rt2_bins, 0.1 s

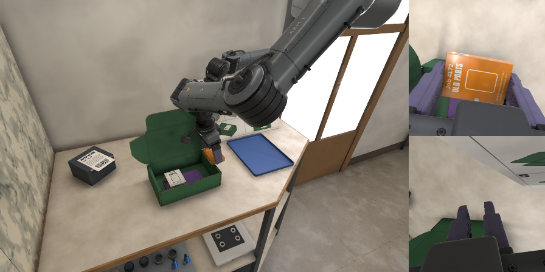R 401 -113 961, 38 23 -90, -81 -38 -44, 20. L 317 99 907, -23 -13 -96, -50 87 0, 78. Base. Camera 308 797 1449, 5 -83 -56, -100 -8 3

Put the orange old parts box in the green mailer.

0 128 128 128 128 128 128 199 144 135 128 128 128 128 50 128 128 128
